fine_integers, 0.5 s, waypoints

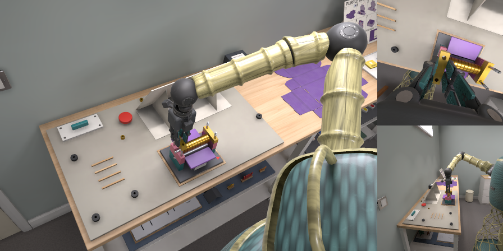R 599 -223 201, 0 0 -100, -16 -99 0, 19. Base. Camera 130 248 1097, 43 -46 -78, -65 -76 10
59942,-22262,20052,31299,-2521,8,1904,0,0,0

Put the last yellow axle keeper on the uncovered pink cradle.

59909,-22225,18864,31304,-2524,20,922,3,-4,0
